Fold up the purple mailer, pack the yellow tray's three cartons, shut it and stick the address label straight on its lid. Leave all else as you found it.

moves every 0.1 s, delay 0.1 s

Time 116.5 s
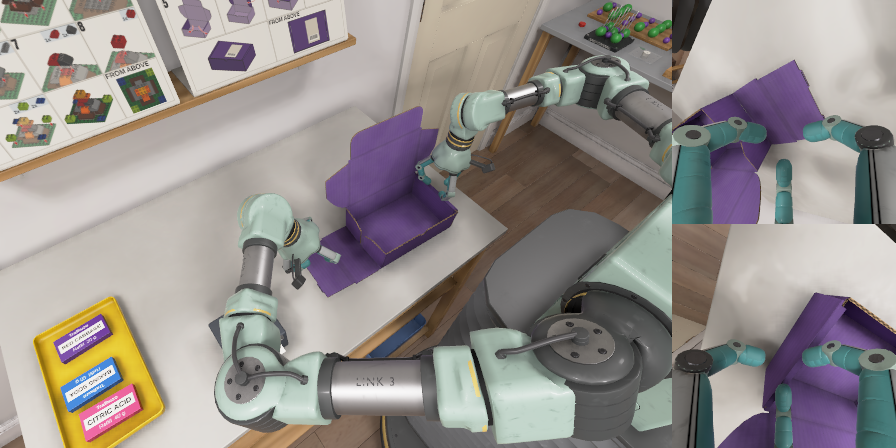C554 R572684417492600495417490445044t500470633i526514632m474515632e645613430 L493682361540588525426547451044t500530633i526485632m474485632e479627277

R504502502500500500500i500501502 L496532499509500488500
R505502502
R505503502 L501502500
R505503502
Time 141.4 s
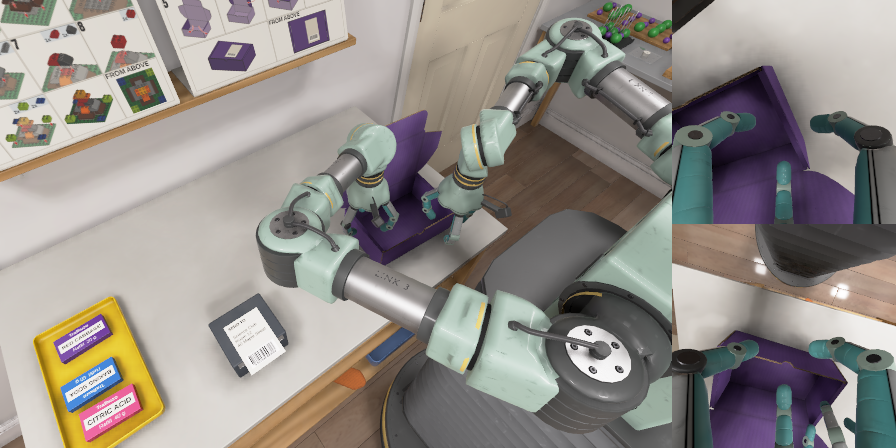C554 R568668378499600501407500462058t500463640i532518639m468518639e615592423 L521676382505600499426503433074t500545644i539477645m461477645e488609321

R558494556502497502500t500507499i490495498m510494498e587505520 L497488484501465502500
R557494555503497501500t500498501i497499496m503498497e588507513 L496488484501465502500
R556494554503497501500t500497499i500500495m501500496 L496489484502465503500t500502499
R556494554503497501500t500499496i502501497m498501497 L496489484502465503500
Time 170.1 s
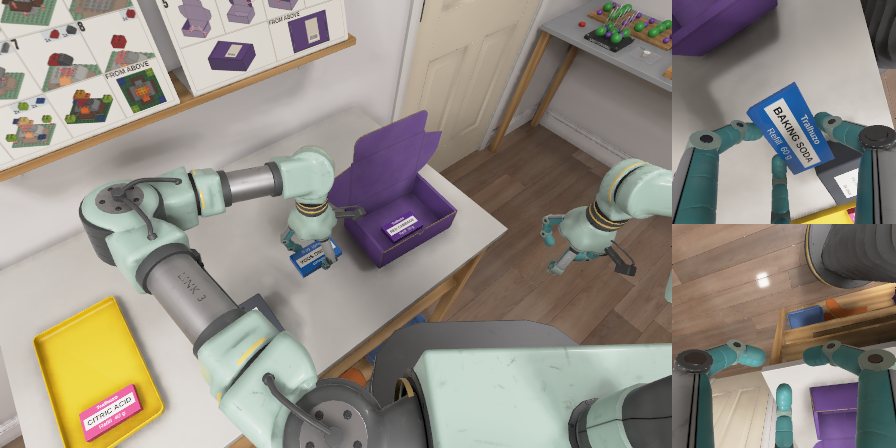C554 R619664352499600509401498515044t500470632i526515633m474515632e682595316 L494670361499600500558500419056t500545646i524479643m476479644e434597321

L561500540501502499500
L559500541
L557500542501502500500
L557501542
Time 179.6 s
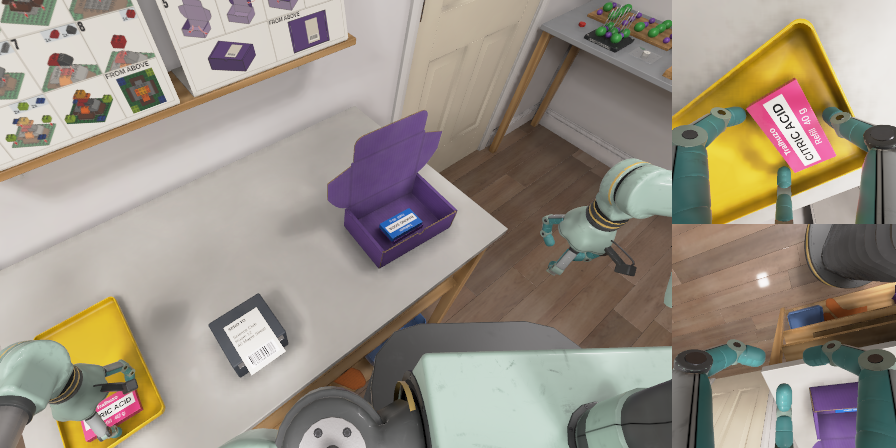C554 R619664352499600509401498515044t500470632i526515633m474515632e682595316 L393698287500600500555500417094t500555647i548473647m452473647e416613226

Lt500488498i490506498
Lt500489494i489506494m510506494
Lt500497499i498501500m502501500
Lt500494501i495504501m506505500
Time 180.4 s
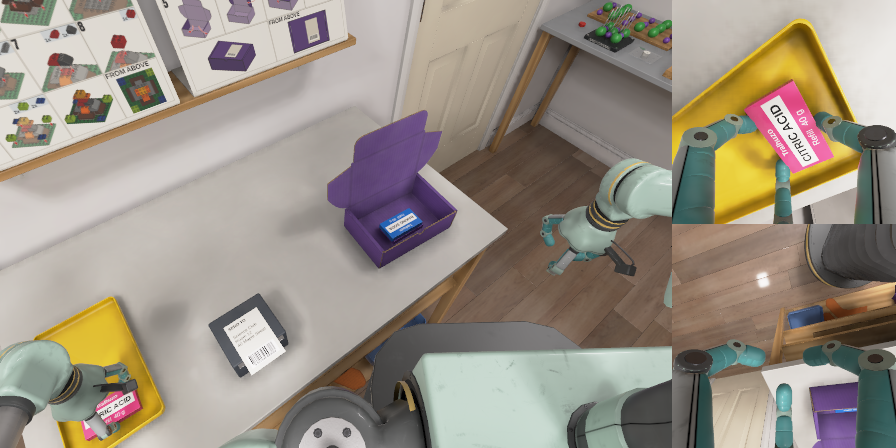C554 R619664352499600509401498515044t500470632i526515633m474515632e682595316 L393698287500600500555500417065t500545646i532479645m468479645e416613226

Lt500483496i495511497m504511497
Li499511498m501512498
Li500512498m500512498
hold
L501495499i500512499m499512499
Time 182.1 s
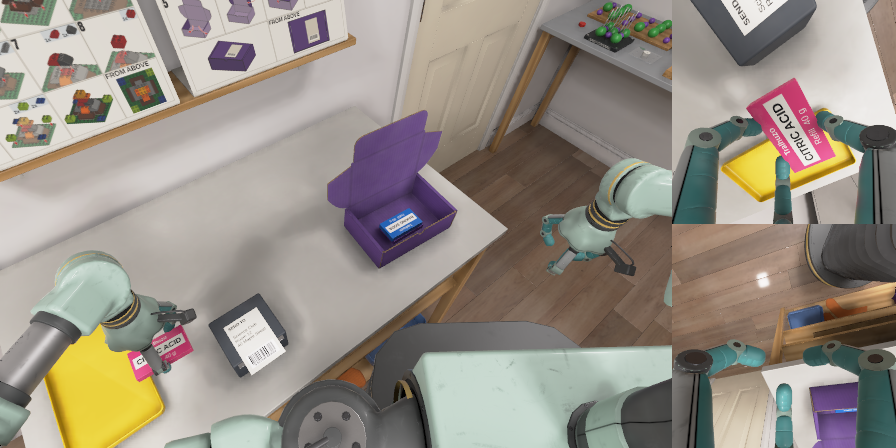C554 R619664352499600509401498515044t500470632i526515633m474515632e682595316 L424671309500600500556500417060t500547646i528482644m472482644e411602238

L562497542
L562497542
L562497542
L562498541e511499579
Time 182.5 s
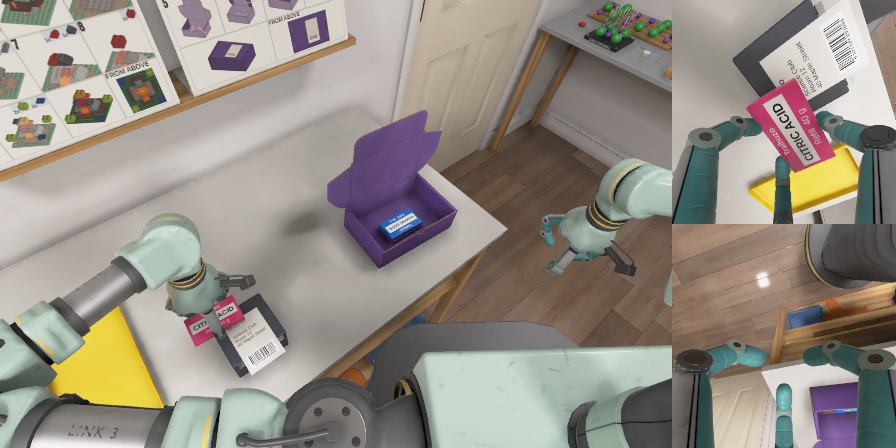C554 R619664352499600509401498515044t500470632i526515633m474515632e682595316 L445670324500600499555500417060t500547646i528482644m472482644e409601262

L562498541e517497579
L562497542e525495580
L562497542e531496577
L562497542
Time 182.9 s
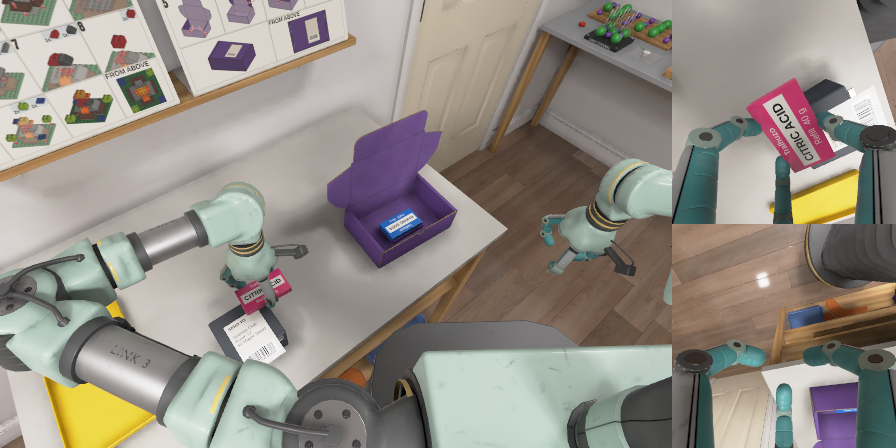C554 R619664352499600509401498515044t500470632i526515633m474515632e682595316 L467670340500600499555500417060t500547646i528482644m472482644e414600290

L561497541
L560498541
L559498541
L559499541
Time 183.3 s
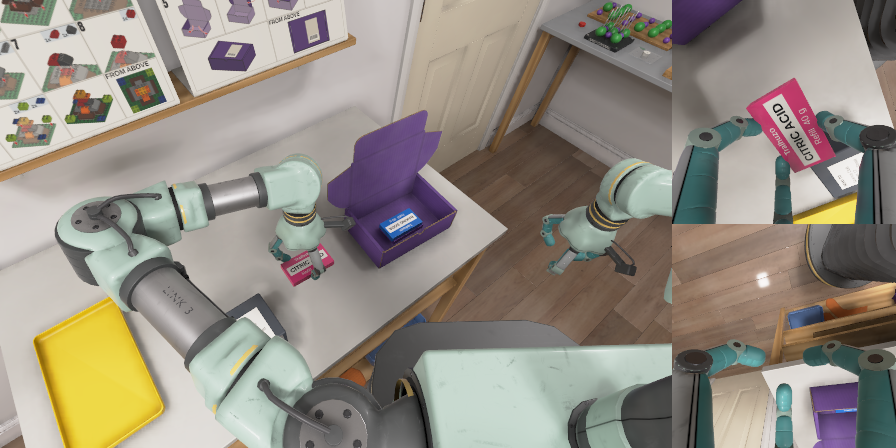C554 R619664352499600509401498515044t500470632i526515633m474515632e682595316 L489670355500600499555500417060t500547646i528482644m472482644e428599315

L558499541
L557500540
L555500540
L555500540501501499500
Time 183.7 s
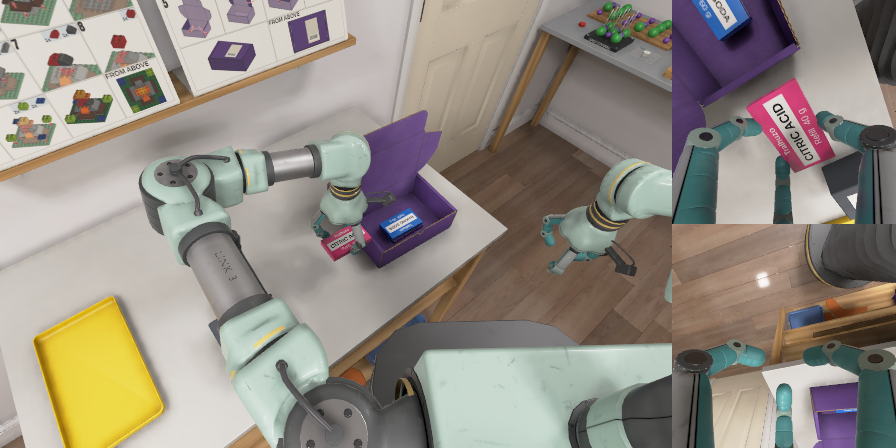C554 R619664352499600509401498515044t500470632i526515633m474515632e682595316 L509670370500600499555499417060t500547646i528482644m472482644e447598333

L554500540
L554500541
L554500541
L553502540
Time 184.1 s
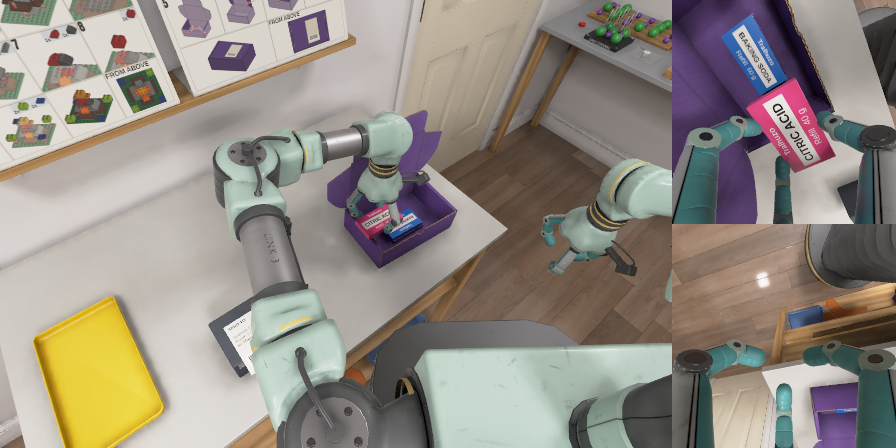C554 R619664352499600509401498515044t500470632i526515633m474515632e682595316 L529671385500600499555499416060t500547646i528482644m472482644e469599345

L545513533
L534525525
L519536514
L507540506
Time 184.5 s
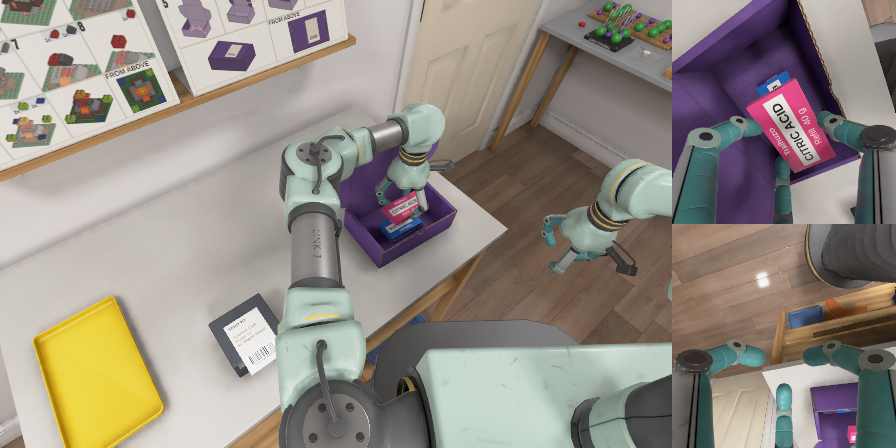C554 R619664352499600509401498515044t500470632i526515633m474515632e682595316 L545677397500600499555499416060t500547646i528482644m472482644e491604350

L499536501i502511499
L497527499
L498515499
hold
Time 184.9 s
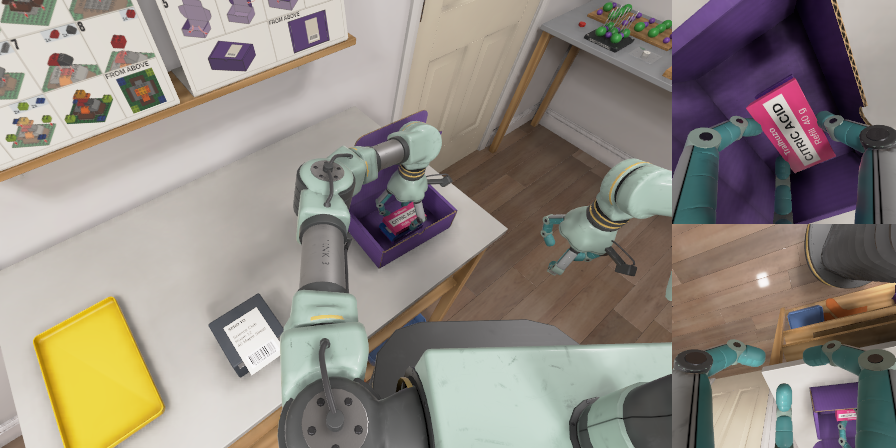C554 R619664352499600509401498515044t500470632i526515633m474515632e682595316 L546689398500600499555499416060t500547646i528482645m472482644e497613349

hold
hold
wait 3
L498498498
hold
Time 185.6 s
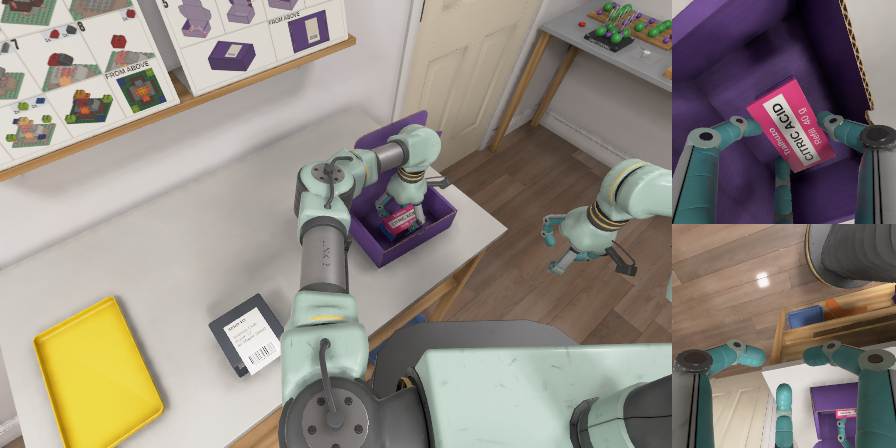C554 R619664352499600509401498515044t500470632i526515633m474515632e682595316 L546690398500600500555500416060t500547646i528482645m472482644e497615349

L497498498
hold
hold
hold
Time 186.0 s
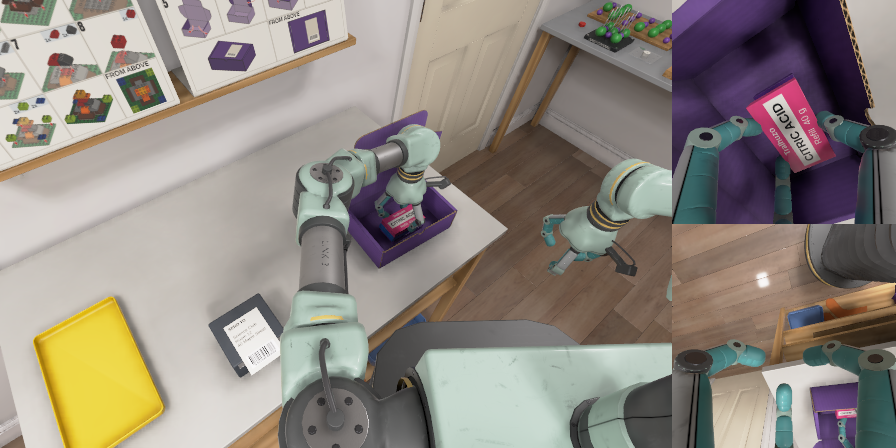C554 R619664352499600509401498515044t500470632i526515633m474515632e682595316 L545690398500600500555500416060t500547646i528482645m472482644e496615349

Lt500485497i499504499m501504499
Lt500495500i501503500m500503500
Lt500501501i501500501m499500501
Lt500503501i502500502m498500502
Lt500503500i503499502m496499502
Lt500503500i504499501m496499501
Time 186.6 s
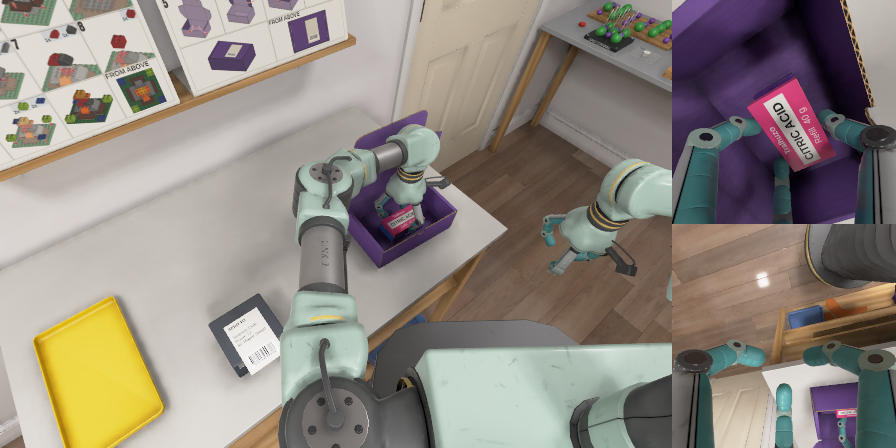C554 R619664352499600509401498515044t500470632i526515633m474515632e682595316 L545690398500600500555500416064t500550647i529480646m471480646e496615349

Lt500509500i515494501m486493501
Lt500507500i516493501m484493501
Lt500504500i514494500m486494500
hold
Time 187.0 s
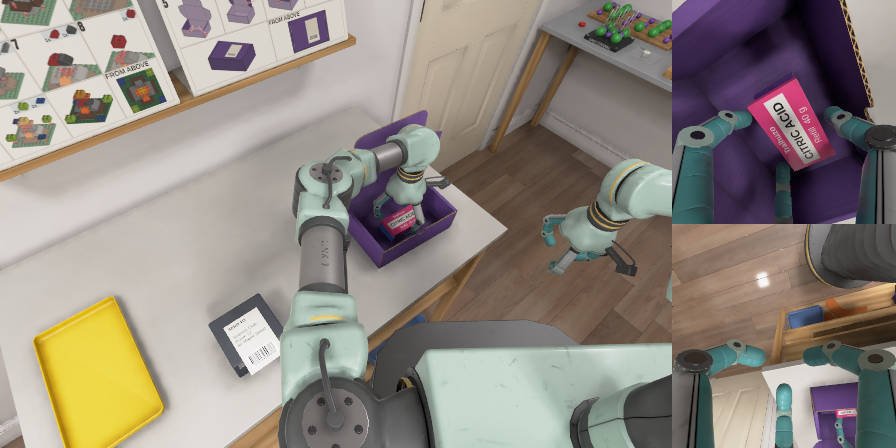C554 R619664352499600509401498515044t500470632i526515633m474515632e682595316 L545690398500600500555500416089t500557647i543474648m457474647e496615349

Li504498499m496498499
hold
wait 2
L499485499t500499500
L499470498
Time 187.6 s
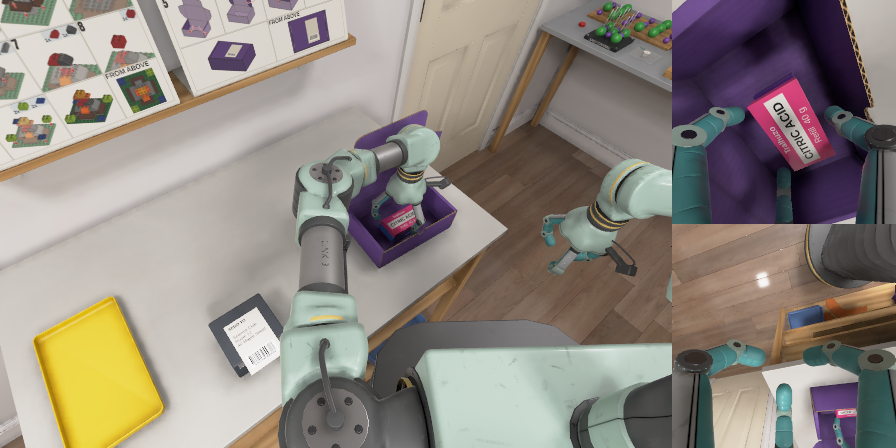C554 R619664352499600509401498515044t500470632i526515633m474515632e682595316 L545690398500600500555500416097t500557647i549472647m451472646e496615349

L500458497
L500457494
L502459486
L503464480
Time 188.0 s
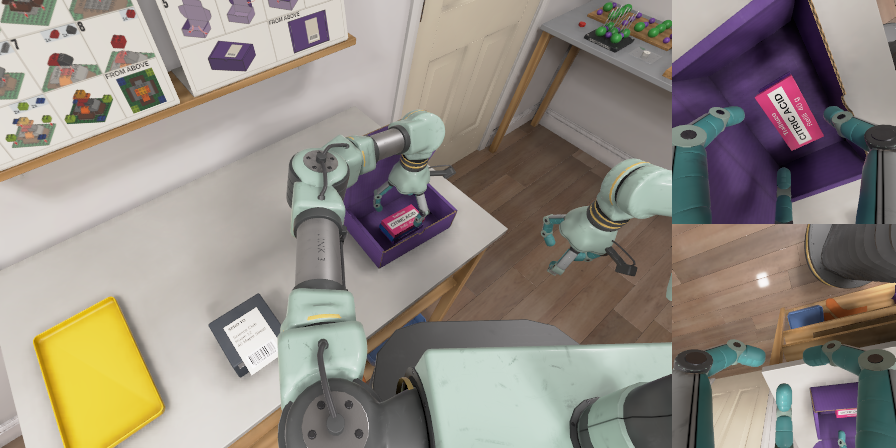C554 R619664352499600509401498515044t500470632i526515633m474515632e682595316 L545677397500600500555500416097t500557647i549472647m451472646e493605350

L502475482
hold
hold
hold
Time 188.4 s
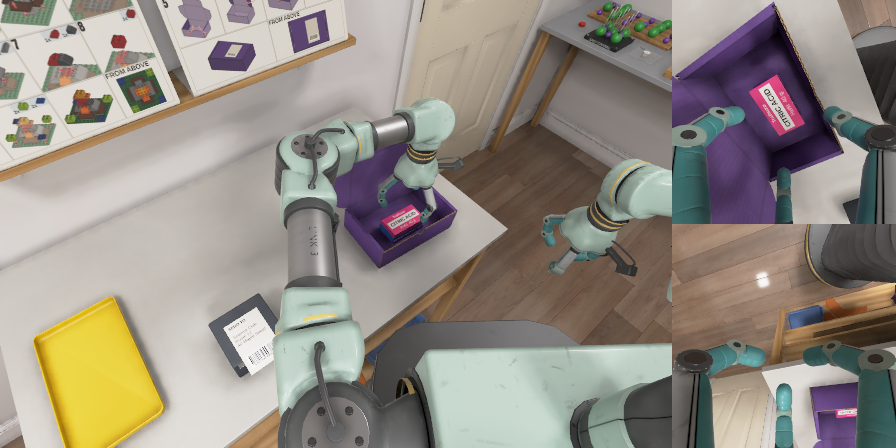C554 R619664352499600509401498515044t500470632i526515633m474515632e682595316 L546669392500600500555500416097t500557647i549472647m451472646e490600350

hold
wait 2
Rt500498502i502501501m498501502
Rt500487510i511507509m488506510
Rt500474514i527516515m472516515
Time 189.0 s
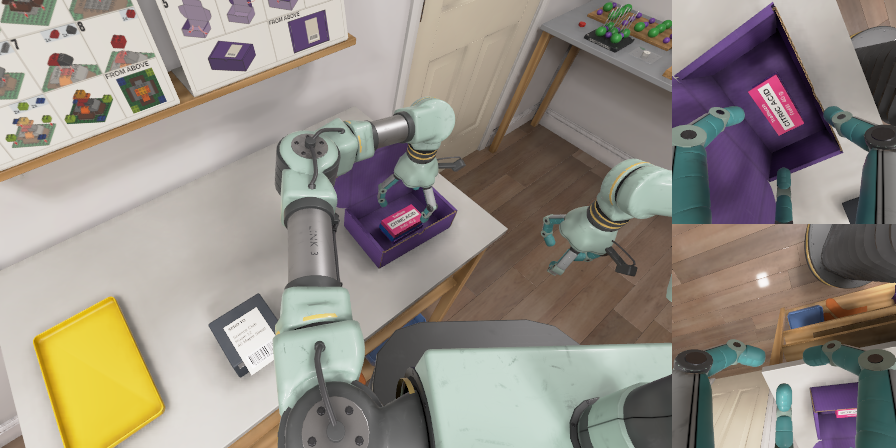C554 R619664352499600509401498515045t500470633i526515633m474515633e682595316 L546669392500600500555500416097t500557647i549472647m451472646e490600350

Rt500456511i536521512m464521512
Rt500466505i532518504m469518504
Rt500478500i519511499m481511499
Rt500490498
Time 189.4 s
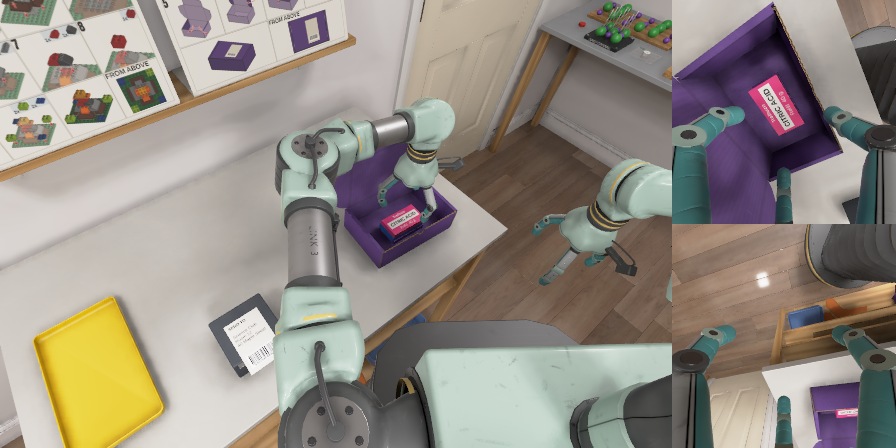C554 R619664352499600509401498515128t500428648i562536648m437536649e682595316 L546669392500600500555500416097t500557647i549472647m451472646e490600350

Rm497502499
hold
Lt500502500i502499500m498499500
Lt500508501i507496501m493496501
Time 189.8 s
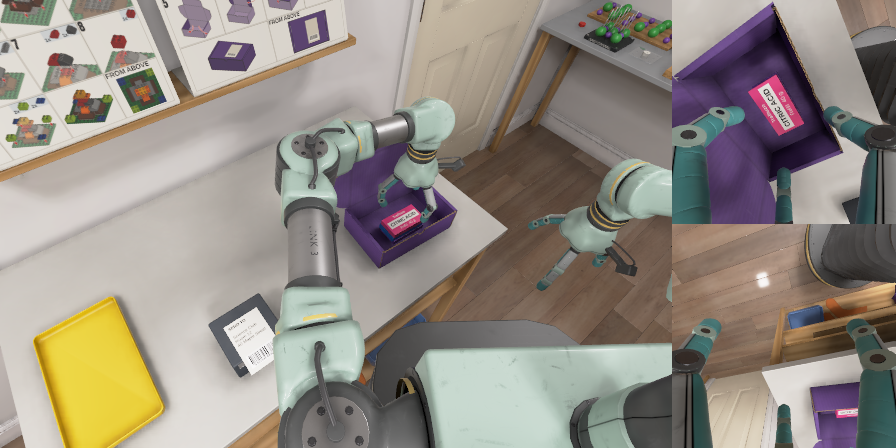C554 R619664352499600509401498515142t500418646i571541647m429541647e682595316 L546669392500600500555500416097t500557647i549472647m451472646e490600350

Lt500515502i514492502m486492502
Lt500519501i518490500m483490501
Lt500514500i515492499m485492499
Lt500510498
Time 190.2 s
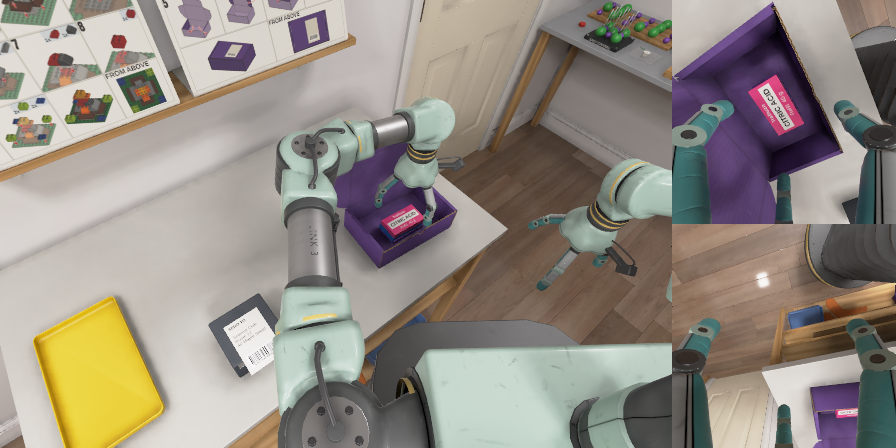C554 R619664352499600509401498515142t500418646i571541647m429541647e682595316 L546669392500600500555500416129t500572649i563464648m437463648e490600350

Lt500506498i503498499
Lt500503499
hold
R494493502501495499500t500510501i493496500m507496500 L496497494501509500500t500488500i493504500m507504500
